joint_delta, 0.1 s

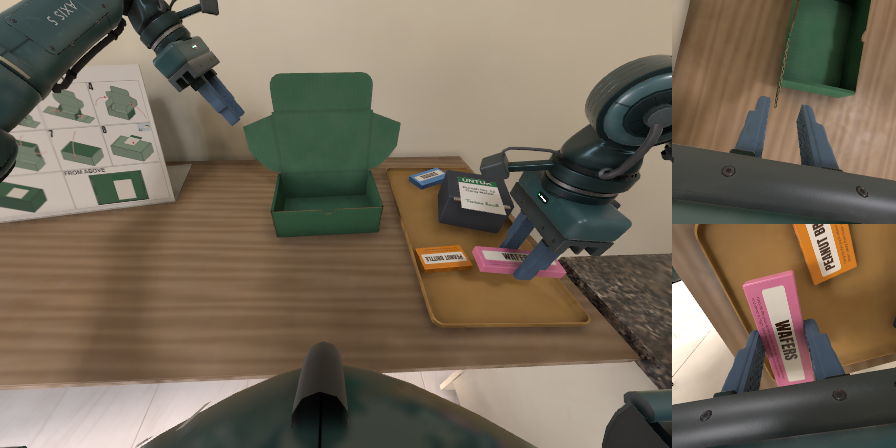R joints 118 73 -99 131 -72 98 -22, 317 -276 992, 0 -1 -100, 99 -15 0, 38. L joints 103 27 -75 46 -67 100 -62, 597 170 1107, 1 -51 -86, -100 -1 0, 28. Torso joints 328. Base. Camera 112 -4 1261, 73 -3 -68, -5 -100 0

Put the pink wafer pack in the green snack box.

R543439497456546511467497 L501499500497500501498500 B500500500
